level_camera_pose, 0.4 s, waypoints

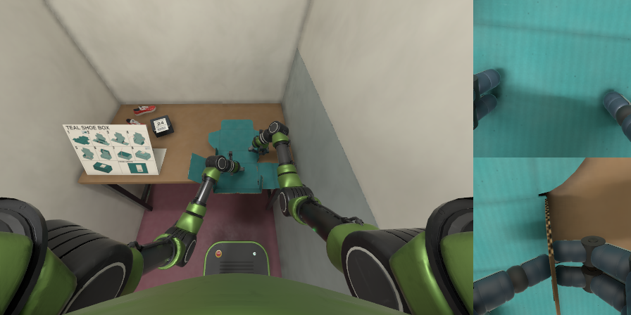R 128 798 548, 0 99 10, 100 0 0, 0, tips 0 -7 128, 12 8 129, -12 8 130. L -29 837 450, -3 94 34, 100 3 1, 90, tips 0 54 145, 12 -52 147, -12 -55 145. Base. Head 0 57. Camera 857, 0 84 54, 100 0 0
R532699387500599510600500500000t500500500i500500500m500500500 L493709362497594534600503501090t500500500i500500500m500500500 B500500500 E500500

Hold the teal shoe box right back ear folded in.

R532697376499598522600501500000t500515488i500487492m500487492 L492711363496594534600504501088t500499500m500503501
